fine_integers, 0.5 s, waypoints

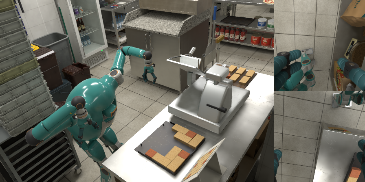R 271 -359 262, 0 0 -100, 0 100 0, 126, tips 0 -75 146, 12 74 147, -12 74 147. L 259 446 137, 1 -1 -100, 98 -21 1, 62, tips 0 40 145, 12 -39 147, -12 -39 146. Base. Camera 1067 -1038 1190, -45 70 -56, 88 47 -12
27052,-35858,26169,28,31413,29,12610,0,-7491,14558,1151,7366,14673,-1152,7365,14673,25858,44576,13738,24305,19627,-3,6186,0,4029,14527,1152,-3874,14651,-1152,-3862,14634,0,0,0

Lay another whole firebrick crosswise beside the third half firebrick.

27099,-35867,26157,29,31418,18,12610,0,-7487,14559,1152,7360,14675,-1151,7360,14675,25279,45242,13678,24376,19697,-44,6190,0,4054,14529,1152,-3906,14654,-1152,-3894,14637,2,16,0
